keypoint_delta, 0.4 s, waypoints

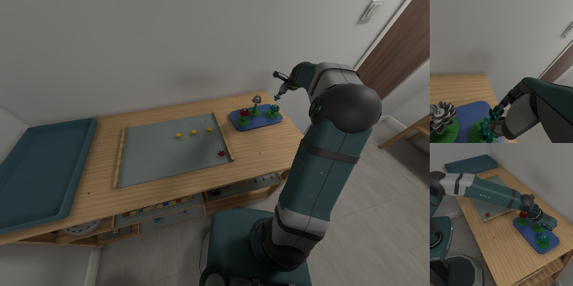R 343 467 672, -22 96 15, 59 0 81, 13, tips 16 26 124, 16 63 125, 7 45 62. Camera 615, 0 80 61, 100 0 0

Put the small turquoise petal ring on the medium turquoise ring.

R513537503508500510493500489t501514497i502487496m500500500
